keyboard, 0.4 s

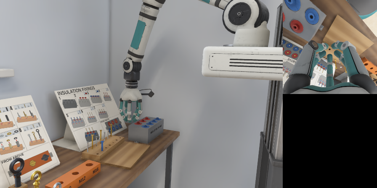R -42 293 1107, 0 100 0, -67 0 -74, 25, tips 0 -20 146, 20 -6 147, 12 17 147, -12 16 147, -19 -6 147. Base. Camera 432, 0 15 99, 100 -3 0

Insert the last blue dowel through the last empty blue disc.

> a61 s76 q1
